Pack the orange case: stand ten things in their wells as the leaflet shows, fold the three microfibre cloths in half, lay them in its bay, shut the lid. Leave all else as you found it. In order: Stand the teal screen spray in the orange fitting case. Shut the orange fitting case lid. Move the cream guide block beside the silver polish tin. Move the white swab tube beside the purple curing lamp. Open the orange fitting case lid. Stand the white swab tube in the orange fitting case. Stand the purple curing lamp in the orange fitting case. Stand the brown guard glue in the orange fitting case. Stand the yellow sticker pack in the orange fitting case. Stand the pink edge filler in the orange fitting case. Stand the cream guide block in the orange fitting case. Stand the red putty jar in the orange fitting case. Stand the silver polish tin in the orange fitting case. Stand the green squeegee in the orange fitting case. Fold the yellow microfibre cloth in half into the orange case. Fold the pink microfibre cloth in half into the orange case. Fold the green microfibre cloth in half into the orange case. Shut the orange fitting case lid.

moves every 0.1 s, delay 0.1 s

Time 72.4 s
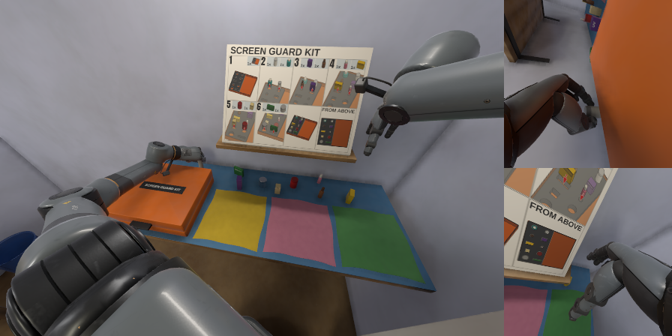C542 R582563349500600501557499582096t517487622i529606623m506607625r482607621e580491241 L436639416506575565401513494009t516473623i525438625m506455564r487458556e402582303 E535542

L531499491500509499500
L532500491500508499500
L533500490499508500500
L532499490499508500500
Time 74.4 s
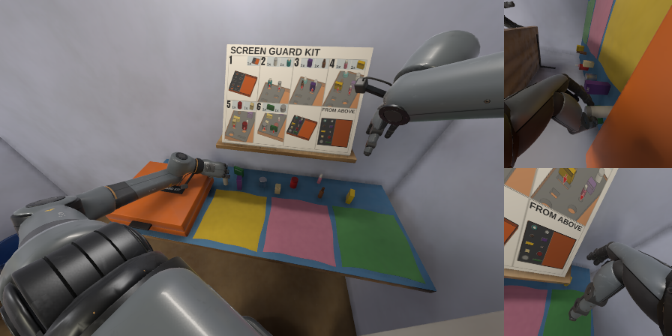C543 R582563349500600501557499582096t517487622i529606623m506607625r482607621e580491240 L467641391524576561403514521010t517473624i525438625m506455564r486457556e397581295 E535542

L500503500
L500502500
hold
hold
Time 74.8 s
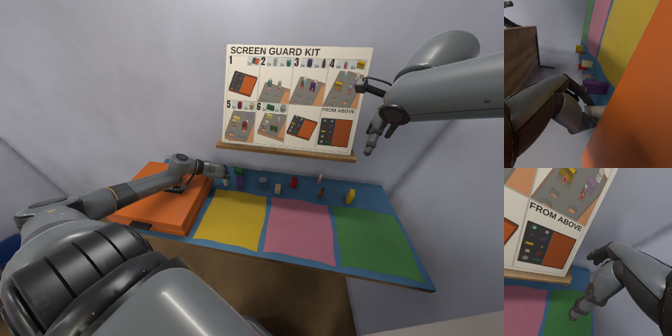C543 R582563349500600501557499582096t517487622i529606623m506607625r482607621e580491240 L467642391525576561403514521010t517473624i525438625m506455564r486457556e397582295 E535542

Lt501494499i500506499
Lt500498500i500502500
Lt500501500i500499500
Lt500501500
Lt500502500i500498500
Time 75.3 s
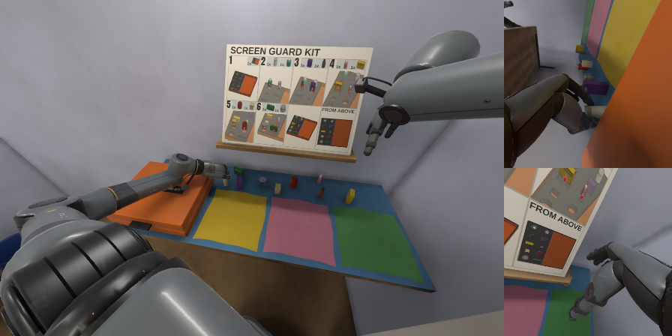C542 R582563349500600501557499582096t517487622i529606623m506607625r482607621e580491241 L467642391525576561403514521011t516474624i525437625m506455564r486457556e397582295 E535542

Lt500502500i500498500
Lt501505500i501493500m500500502r500501502
Lt501506500i501491500m500500506r500501505
Lr500503506
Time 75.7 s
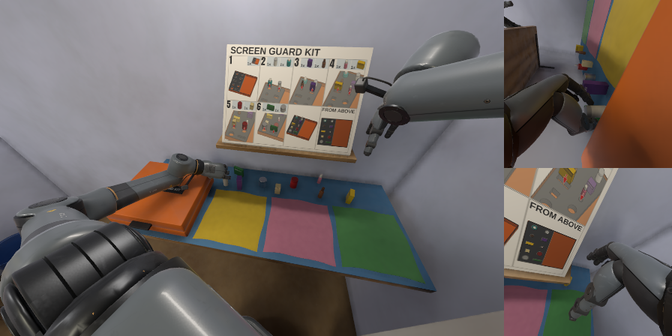C543 R582563349500600501557499582096t517487622i529606623m506607625r482607621e580491240 L467642391524576561403514521019t517479624i526431625m506456566r487458558e397582295 E535542

Lm500500506r500502506
Lm500500505r500501505
Lt500500499m500501505r500500504
hold
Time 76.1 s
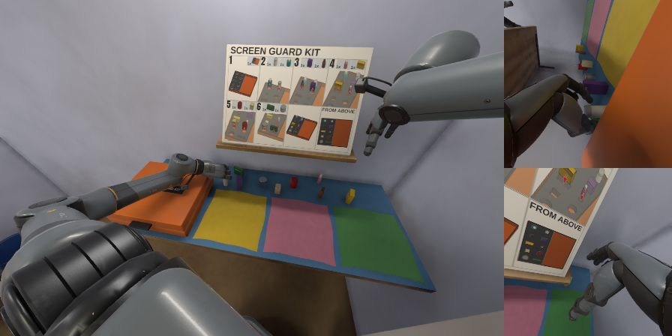C543 R582563349500600501557499582096t517487622i529606623m506607625r482607621e580491240 L467642391524576561403514521023t517481624i526427625m506456572r487460565e397582295 E535542

Lm500500502
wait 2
L500499499
L499493496
L498486493
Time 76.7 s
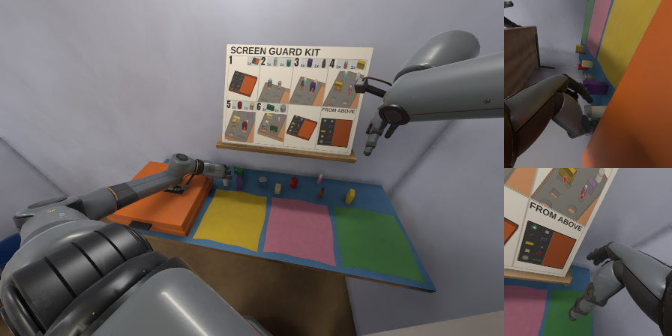C543 R582563349500600501557499582096t517487622i529606623m506607625r482607621e580491240 L467641391524576561403514521023t517481623i526427625m506456575r487460566e396581295 E535542

L495480489500497500500
L492476486499493501500e486481484
L487474483498490501500e484475479
L481473481498488500500e483469475
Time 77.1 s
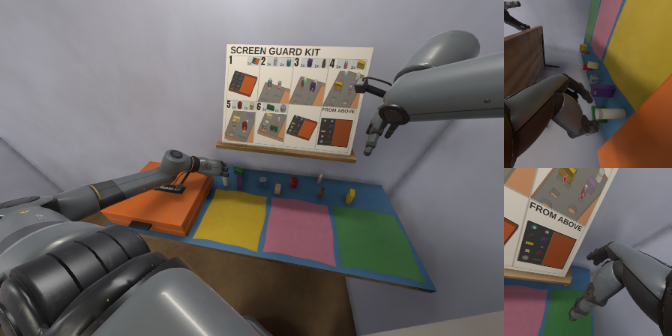C543 R583563349500600501557500582096t517487622i529606623m506607625r482607621e580491240 L463631385518577562402513512023t517481623i526427625m506456575r487460566e390572288 E535542

L478475480498487500500e484468471
L476478480498487500500e487473469
L473481481497489496500
L470484480498492492500e494508459
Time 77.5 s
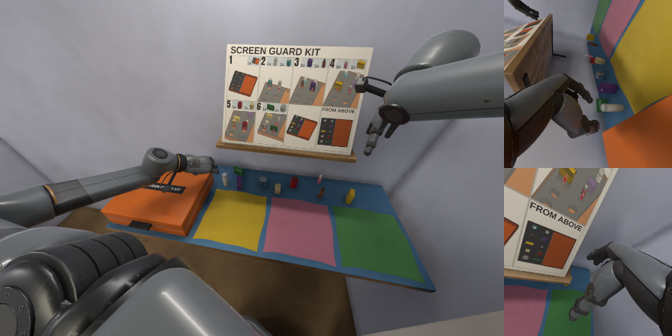C542 R582563349500600501557500582096t517487622i529606623m506607625r482607621e580491241 L454622377508578561401514495023t517481623i526427625m506456575r487460566e386562278 E535542

L467486480498494490500e498524453
L465487479498494489500e503530452
L464488479498494489500e508531454
L464489478498494489500e511527459
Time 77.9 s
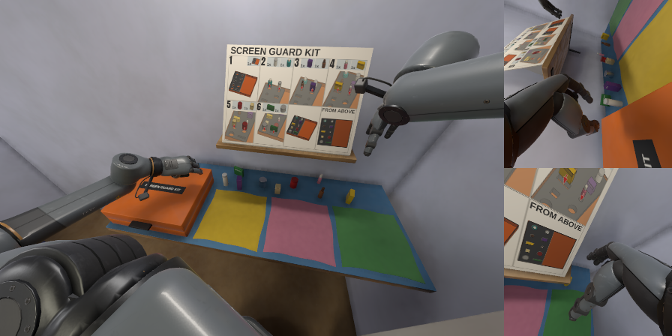C542 R583563349500600501557500582096t517487622i529606623m506607625r482607621e580491241 L438615367515578560406531483023t517481623i526427625m506456575r487460566e386572253 E535542

L464491478497493489500e511518463
L465492478497493489500
L468493479498494489500
L471495479498494489500
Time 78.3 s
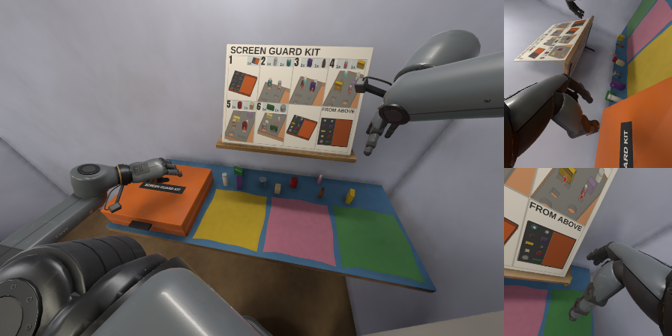C542 R582563349500600501557499582096t517487622i529606623m506607625r482607621e580491241 L423611357522577559415545473023t517481623i526427625m506456575r487460566e391578239 E535542

L475498479499494489500
L478500479501493489500
L481502479504493488500
L483503478505493488500
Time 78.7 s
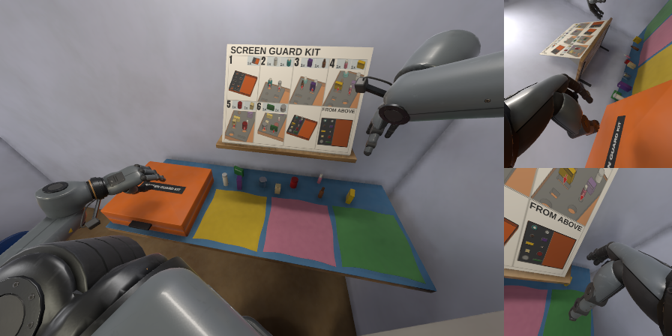C542 R582563349500600501557499582096t517487622i529606623m506607625r482607621e580491240 L413610348529572564427559466023t517481623i526427625m506456575r487460566e398583228 E535542

L484505478506492488500
L484505479506492489500
L485506480506492488500
L486507480506492488500
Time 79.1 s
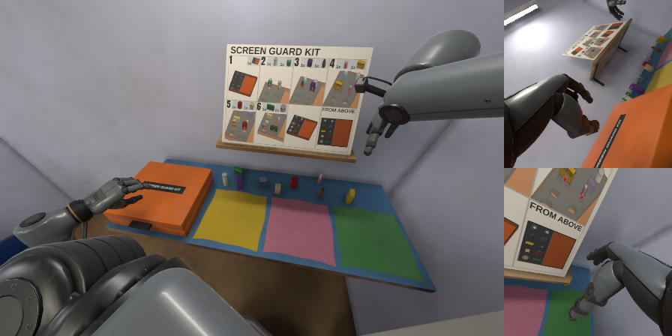C542 R582563349500600501557499582096t517487622i529606623m506607625r482607621e580491241 L406611339532560574444575464023t517481623i526427625m506456575r487460566e409591219 E535542

L488508480506493488500
L488508480506493488500
L489509481506492488500
L490509482506492489500
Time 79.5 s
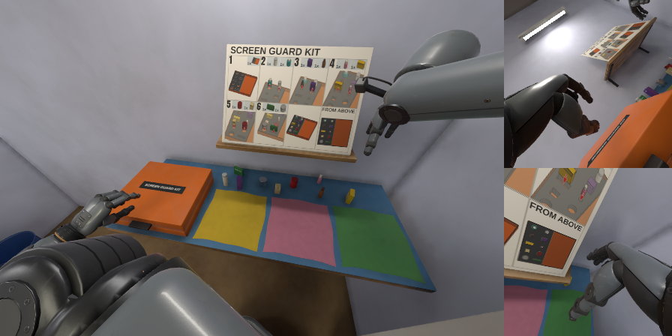C542 R582563349500600501557499582096t517487622i529606623m506607625r482607621e580491241 L401614331533546583463587466023t517481623i526427625m506456575r487460566e420597214 E535542

L490510482506492489500
L491511482506492488500e519508496
L491514482508493490500e514506497
L492518483510493492500e510506500
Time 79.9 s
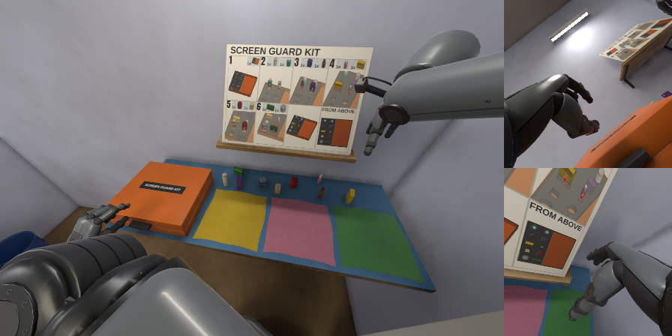C542 R582563349500600501557499582096t517487622i529606623m506607625r482607621e580491241 L397619323529532590481594473023t517481623i526427625m506456575r487460566e429601212 E535542

L493525483511493492500e506507503
L494530484511493493500e501507507
L495534488511493493500e500511512
L497535493510493494500e502517518
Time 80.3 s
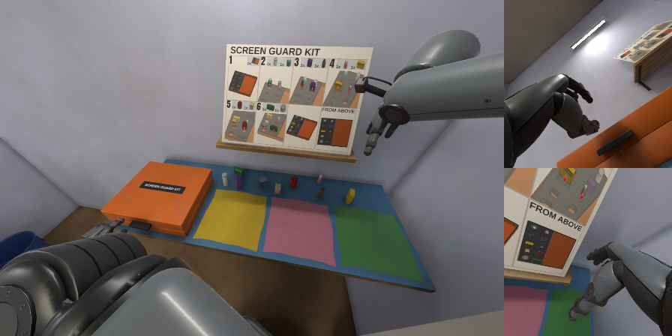C542 R582563349500600501557499582096t517487622i529606623m506607625r482607621e580491241 L394631316521512597495599488023t517481623i526427625m506456575r487460566e430605215 E535542

L499531499505496496500
L501525504501499499500
L501519505
L501513504
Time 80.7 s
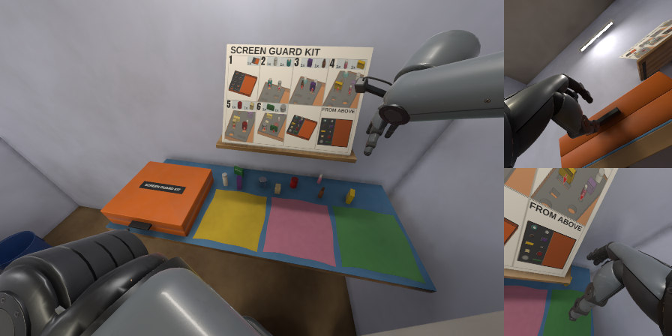C543 R582563349500600501557499582096t517487622i529606623m506607625r482607621e580491240 L393642317518507598498600493023t517481623i526427625m506456575r487460566e430610222 E535542

L500507502
hold
hold
hold
L501500502
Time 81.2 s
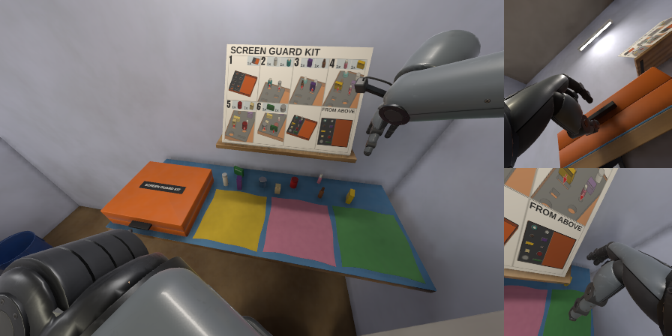C542 R582563349500600501557499582096t517487622i529606623m506607625r482607621e580491240 L393644317518507598498600493023t517481623i526427625m506456575r487460566e430611224 E535542

L501500504
L502499508
L502499510
L502499511
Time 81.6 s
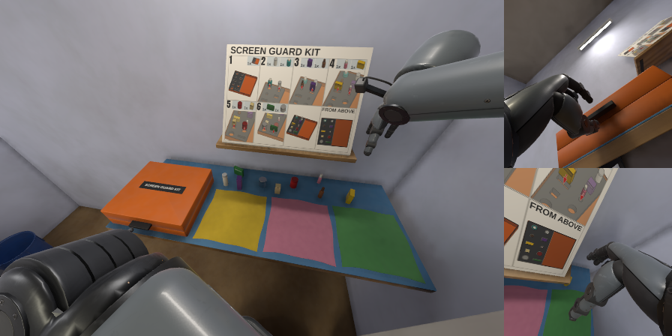C542 R582563349500600501557499582096t517487622i529606623m506607625r482607621e580491241 L394644320518507598498600493023t517481623i526427625m506456575r487460566e430612225 E535542

L502499511
L502499510
L501500508
L501500505
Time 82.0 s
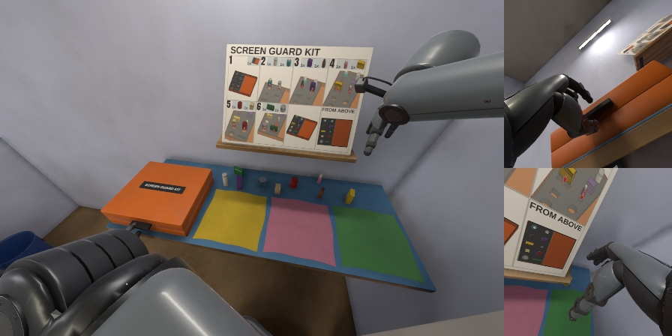C542 R582563349500600501557499582096t517487622i529606623m506607625r482607621e580491240 L395643325518507598498600493023t517481623i526427625m506456575r487460566e429613227 E535542

L501500503
hold
hold
L500499500
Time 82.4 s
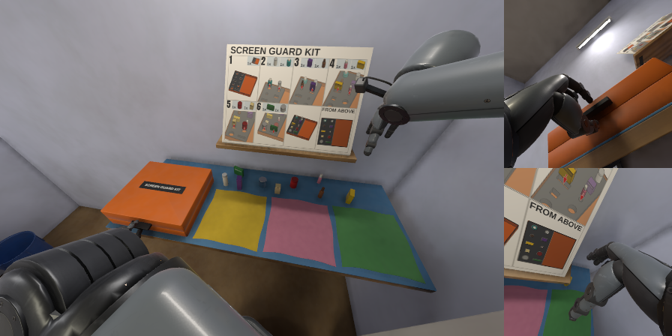C542 R582563349500600501557499582096t517487622i529606623m506607625r482607621e580491240 L395644326518507598498600493023t517481623i526427625m506456575r487460566e429613227 E535542

hold
L500500500500500499500t500498501i500504500
Lt499492501i499510500
Lt499489501i499509500
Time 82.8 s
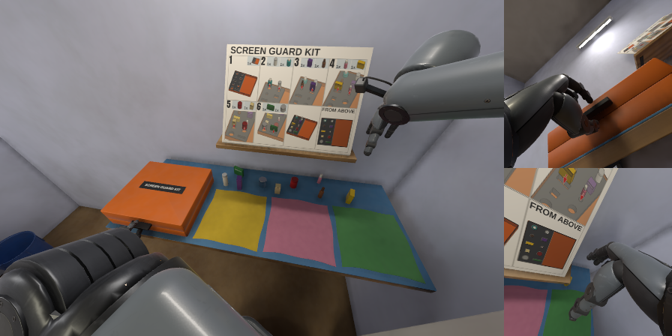C542 R582563349500600501557499582096t517487622i529606623m506607625r482607621e580491240 L395643326518507598499600493019t517479624i526430625m506456575r487460566e429613227 E535542

L499500500499500500500t500493500
Lt500495499i499504499
L500499500t501497499i500506499
L500498500t501493498i499509497m500500498r500500498
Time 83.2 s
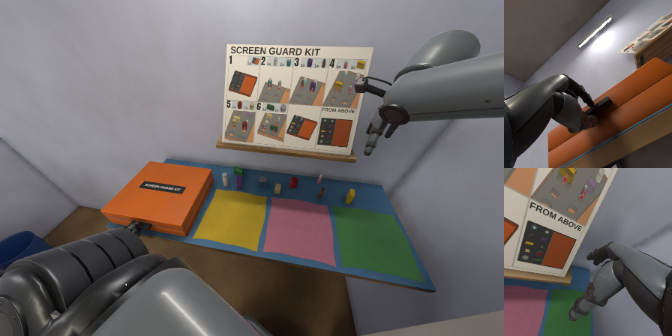C542 R582563349500600501557499582096t517487622i529606623m506607625r482607621e580491241 L395643326518508598499600492007t517471624i525437625m506456575r487460566e429613227 E535542

L500496500499500500500t500500499i500501500m500501500r500500501
L500494501498500500500t500495499i500504499m500500499r500500499
L500492501498500501500t501491498i500506498m500500497r500500497
L500490501498500501500t501487497i499509497m500500497r500500497
